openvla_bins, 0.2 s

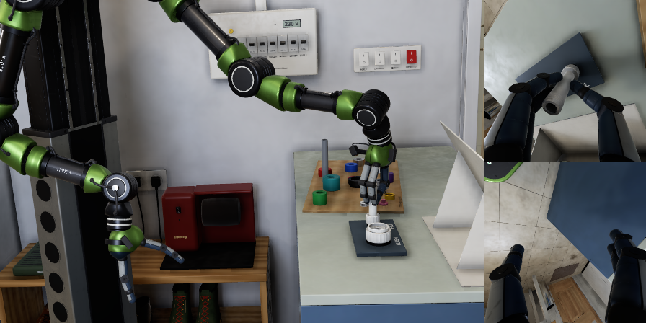R -213 282 1584, 60 79 17, 75 -62 23, 126, tips 0 -75 146, 12 74 147, -12 74 147. L 335 94 1656, -13 99 7, 66 3 75, 10, tips 0 15 144, 12 -12 146, -12 -12 146. Base. Camera 1500, -5 -97 -26

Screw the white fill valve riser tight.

128 128 128 128 128 128 255 128 128 128 128 128 128 128 128 128 129 128 127 132 209 149 0 128 128 128 128 128 128 128 128 128 128 128 128
